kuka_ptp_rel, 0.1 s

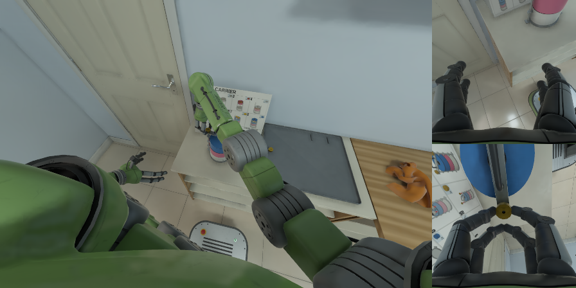R joints -37 51 34 15 43 -124 -82, 565 175 188, 0 0 -100, -96 29 0, 21, tips 18 -18 146, 18 18 146, -18 5 145, -18 -5 145. L joints 73 -63 84 79 89 -122 38, 330 376 133, 69 -25 -68, -44 -89 -12, 126, tips 18 74 147, 18 -74 147, -18 -74 147, -18 74 147. Torso joints 743. Base. Camera 104 18 758, 55 12 -83, 21 -98 0

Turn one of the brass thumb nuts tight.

R: PTP_REL {A1 0.08, A2 0.17, A3 -0.03, A4 -0.40, A5 -0.20, A6 0.51, A7 1.78}
R: GRIP(5.6)
L: PTP_REL {A1 0.00, A2 0.06, A3 -0.10, A4 -0.03, A5 -0.04, A6 0.06, A7 -0.09}
